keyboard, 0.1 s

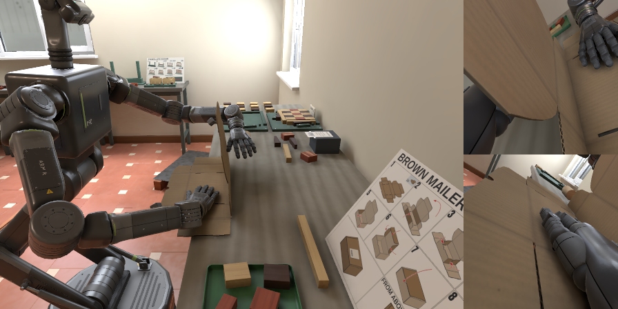R -128 577 839, -3 89 45, 17 -44 88, 30, tips 55 104 75, 27 143 97, 5 154 101, -17 146 96, -42 124 82. L 14 466 1034, 5 92 -39, -15 39 91, 28, tips 55 -104 74, 27 -141 101, 5 -153 102, -18 -144 97, -39 -122 85. Base. Camera 1304, -1 39 92, 100 2 0

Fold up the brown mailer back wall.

R> x2 middle -1 -1 0 ring 0 -1 1 little 0 -1 1 L> a10 f2 w1 j1
